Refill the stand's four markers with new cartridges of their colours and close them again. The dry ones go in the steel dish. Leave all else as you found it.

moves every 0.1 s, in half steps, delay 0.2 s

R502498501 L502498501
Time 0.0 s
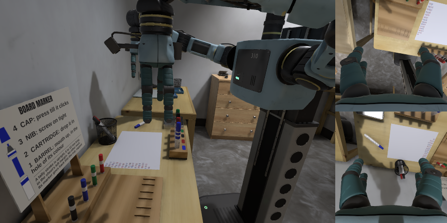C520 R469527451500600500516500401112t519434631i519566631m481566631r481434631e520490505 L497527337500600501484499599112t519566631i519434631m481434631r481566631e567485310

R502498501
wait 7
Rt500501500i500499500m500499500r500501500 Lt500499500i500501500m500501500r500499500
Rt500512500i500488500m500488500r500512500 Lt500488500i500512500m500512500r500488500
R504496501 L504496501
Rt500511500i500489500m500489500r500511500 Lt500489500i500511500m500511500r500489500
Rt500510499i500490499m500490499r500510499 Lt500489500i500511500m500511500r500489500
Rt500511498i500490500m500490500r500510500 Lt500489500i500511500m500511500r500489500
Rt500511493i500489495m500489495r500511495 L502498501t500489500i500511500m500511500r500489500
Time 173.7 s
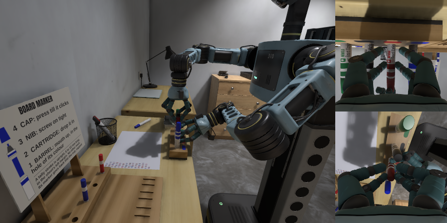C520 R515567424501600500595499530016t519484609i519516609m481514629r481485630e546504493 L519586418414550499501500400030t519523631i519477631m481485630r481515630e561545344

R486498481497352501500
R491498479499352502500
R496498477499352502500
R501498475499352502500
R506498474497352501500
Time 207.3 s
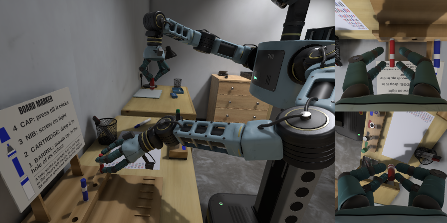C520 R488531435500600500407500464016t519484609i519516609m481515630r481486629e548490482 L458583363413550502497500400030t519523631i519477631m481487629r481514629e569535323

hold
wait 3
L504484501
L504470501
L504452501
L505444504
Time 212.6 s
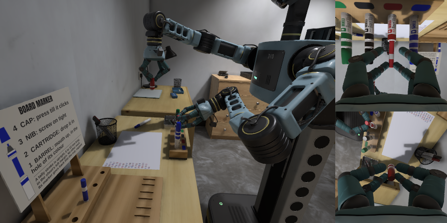C520 R488531435500600500407500464016t519484609i519516609m481515630r481486629e548490482 L519572418413550500500500400030t519523631i519477631m481489628r481512628e562547343

L502538501
hold
hold
hold
L502500501
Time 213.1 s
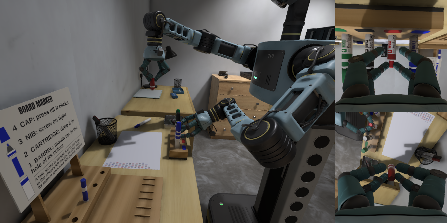C520 R488531435500600500407500464016t519484609i519516609m481515630r481486629e548490482 L520581418413550500500500400030t519523631i519477631m481489628r481512628e565550342

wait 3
Lm500496499r500504499
Lm500493498r500506498
Lr500506498
Lm500492499r500508499
Lm500492502r500508502
Lm500495503r500505503
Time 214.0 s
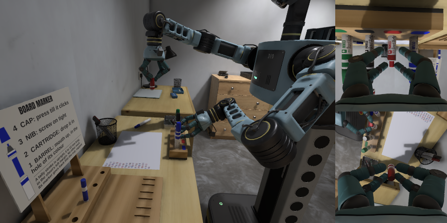C520 R488531435500600500407500464016t519484609i519516609m481515630r481486629e548490482 L520581418414550501499500400030t519523631i519477631m481483627r481517626e565550342

Lm500499503r500501503
Lm500499503r500500503
Lm500500502
hold
hold
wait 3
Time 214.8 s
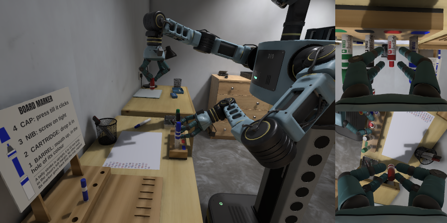C520 R488531435500600500407500464016t519484609i519516609m481515630r481486629e548490482 L520581418414550501499500400030t519523631i519477631m481478631r481522631e565550342

L503500499
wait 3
R510504497500496500500 L501510503
R519510490500492500500 L499520502
R534522479500482500500 L501526503499498502500
R551532469500472500500 L501524503
R568544458500464500500 L502516501
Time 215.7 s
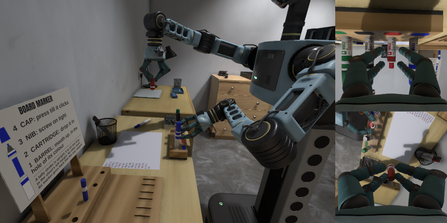C520 R489531435500600500407500463016t519484609i519516609m481515630r481486629e548490483 L520583418413550501499500400030t519523631i519477631m481478631r481522631e565550342

R579554452498458499500 L502508501
R586560451498454499500
R586566451499454497500
R586568451499454497500
R585570454499454497500
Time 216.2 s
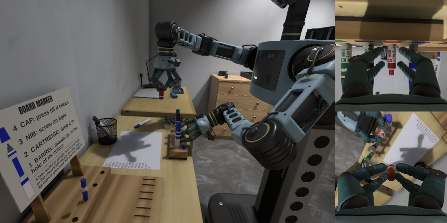C520 R503542426499600500421500439016t519484609i519516609m481515630r481486629e546495489 L520586418413549500500500400030t519523631i519477631m481478631r481522631e566551343

R573562462498456499500e496522494
R559552472498462499500
R540540481500468500500
R526530489498476499500
R515528495500484500500
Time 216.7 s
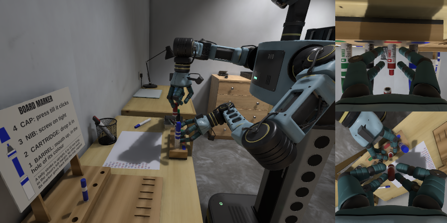C520 R518555417500600500443500418016t519484609i519516609m481515630r481486629e546500489 L520586418413550500500500400030t519523631i519477631m481478631r481522631e566551343

R509530499500490500500
R504530501
R502524501
R502516501
R502506501498500499500
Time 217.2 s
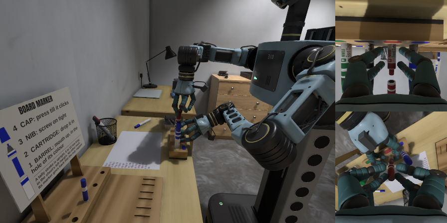C520 R520560416500600500451500413016t519484609i519516609m481515630r481486629e546502489 L519586418413550500500500400030t519523631i519477631m481478631r481522631e566551343

hold
hold
R502498501500500500500
hold
hold
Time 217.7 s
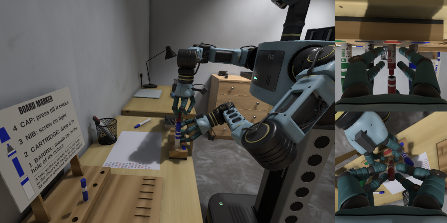C520 R520562416500600500452500412016t519484609i519516609m481515630r481486629e546503489 L519586418413550500500500400030t519523631i519477631m481478631r481522631e566551343

R502500501
R501504503
R501508503
R501510503
R501510503
R501510503
R502510501
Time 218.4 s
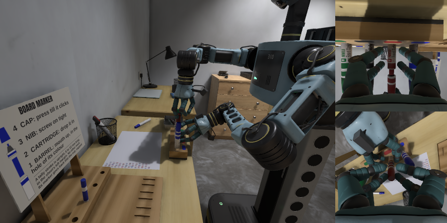C520 R520564416500600500452500412016t519484609i519516609m481515630r481486629e546504489 L519586418413550500500500400030t519523631i519477631m481478631r481522631e566551343

R502512501
R502512501
R502512501
R502510501
hold
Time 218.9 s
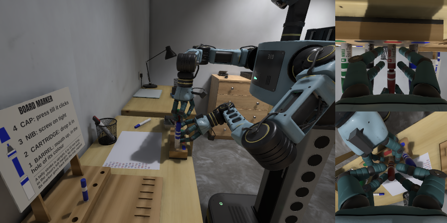C520 R520566417500600500452500412016t519484609i519516609m481515630r481486629e546505489 L519586418413550500500500400030t519523631i519477631m481478631r481522631e566551343

hold
R504502501
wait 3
Lm500510500r500490500
Lm500516495r500484495
Lm500516495r500484495
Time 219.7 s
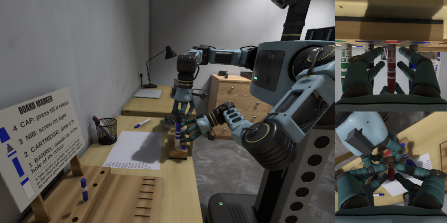C520 R520567417500600500452500412016t519484609i519516609m481515630r481486629e546505489 L520586418413550500500500400030t519523631i519477631m481478631r481522631e566551343

Lm500516494r500484494
Lm500515494r500485494
hold
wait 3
R498502495500546500500
R491502490500592500500
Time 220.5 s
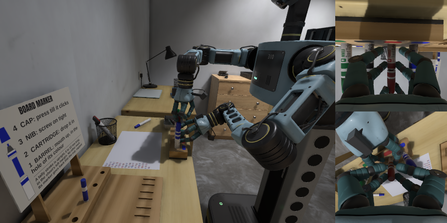C520 R520567417500600500452500412016t519484609i519516609m481515629r481486629e546505489 L519586418413550500500500400030t519523631i519477631m481486630r481516630e566551343

R486502486500630500500
R483502489500642500500
R481502493500646500500
R480502496500648500500
R478502502499648502500
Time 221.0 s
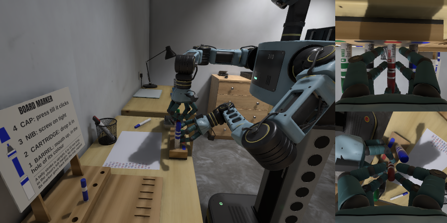C520 R518567414500600501404500472016t519484609i519516609m481515629r481486629e546505485 L519586418413550500500500400030t519523631i519477631m481486630r481516630e566551343

R478502506499648502500
R480502512499648502500
R483502515499648502500
R486502518500648500500
R489502522500646500500
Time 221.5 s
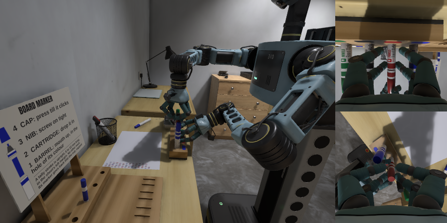C520 R513567415500600501421500561016t519484609i519516609m481515629r481486629e546505484 L519586418413550500500500400030t519523631i519477631m481486630r481516630e566551343

R495502524500646500500
R499502523502648501500
R506502524502648501500
R510502523502648501500
R513502522500648500500
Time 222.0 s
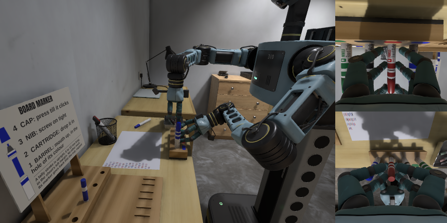C520 R512567419501600501512499599016t519484609i519516609m481515629r481486629e546505486 L519586418413550500500500400030t519523631i519477631m481486630r481516630e566551343

R516502519500648500500
R520502514500648500500
R524502510502648501500
R526500506503648499500
R525502501501648498500e500488504
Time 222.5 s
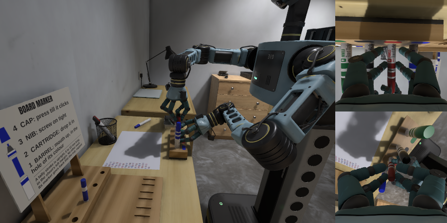C520 R515567423501600500595500531016t519484609i519516609m481515629r481486629e546504492 L519586418413550500500500400030t519523631i519477631m481486630r481516630e566551343

R525502497501646498500e500488500
R522502494500646500500
R522502489500648500500
R517502483500648500500
R514502480501648498500
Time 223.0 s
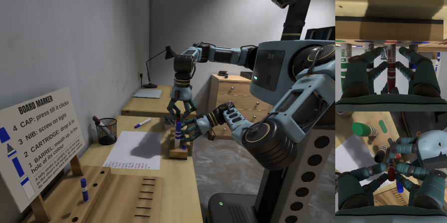C520 R519567422500600500575500434016t519484609i519516609m481515629r481486629e546502493 L519586418413550500500500400030t519523631i519477631m481486630r481516630e566551343

R510502480501640498500
R506502485501602498500
hold
R503502499500522500500
hold
